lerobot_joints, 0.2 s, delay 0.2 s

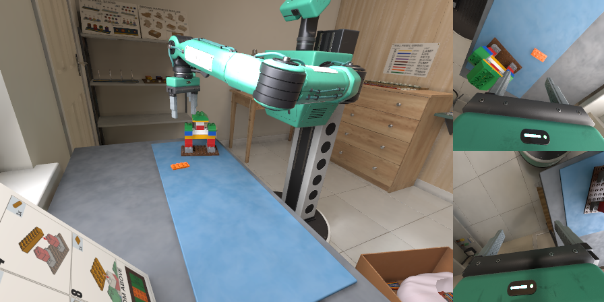R joints 100 67 -90 123 -82 96 -113, 464 -320 192, 0 -1 -100, 18 98 -1, 110. L joints 92 21 -80 93 92 -101 9, 584 35 203, 0 1 -100, 90 44 0, 76. Torso joints 514. Base. Camera 776 788 401, -40 -82 -40, -91 42 6
{"right_j1.pos": 99.8, "right_j2.pos": 67.4, "right_j3.pos": -89.8, "right_j4.pos": 123.5, "right_j5.pos": -82.4, "right_j6.pos": 96.3, "right_j7.pos": -113.0, "right_grip.pos": 100, "left_j1.pos": 91.6, "left_j2.pos": 21.0, "left_j3.pos": -80.3, "left_j4.pos": 93.0, "left_j5.pos": 92.0, "left_j6.pos": -100.6, "left_j7.pos": 8.6, "left_grip.pos": 69, "t1.pos": 513.7, "forward.pos": 0.0, "left.pos": 0.0, "turn_left.pos": 0.0}

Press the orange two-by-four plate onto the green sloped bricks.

{"right_j1.pos": 99.9, "right_j2.pos": 67.4, "right_j3.pos": -89.7, "right_j4.pos": 123.4, "right_j5.pos": -82.2, "right_j6.pos": 96.4, "right_j7.pos": -113.0, "right_grip.pos": 100, "left_j1.pos": 87.1, "left_j2.pos": 24.5, "left_j3.pos": -84.2, "left_j4.pos": 91.1, "left_j5.pos": 87.5, "left_j6.pos": -94.9, "left_j7.pos": -16.7, "left_grip.pos": 69, "t1.pos": 512.4, "forward.pos": 0.0, "left.pos": 0.0, "turn_left.pos": 0.0}
